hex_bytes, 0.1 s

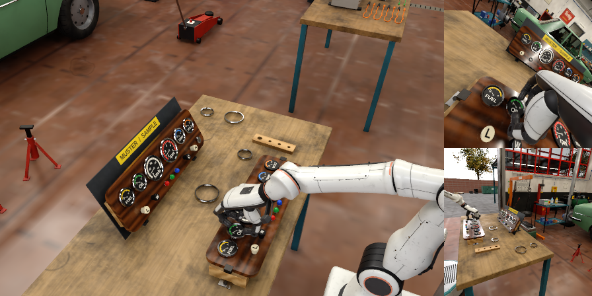R 80 1045 896, 1 100 0, -88 0 47, 21, tips 24 37 155, 24 96 157, 9 62 103, -14 58 90, -31 56 81. Base. Camera 1114, 2 62 78, 100 -3 0

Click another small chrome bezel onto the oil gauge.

800800800800800800D7F800800800800800800800800800800800800800800800800800800
